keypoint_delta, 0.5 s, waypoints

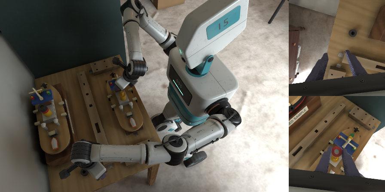R -129 812 587, -39 87 30, 60 0 80, 32. L -195 874 185, 0 100 0, -73 0 69, 56. Base. Camera 1011, 0 84 54, 100 0 0

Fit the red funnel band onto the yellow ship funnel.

R507505494519500526480500475 L500500500 B500500500
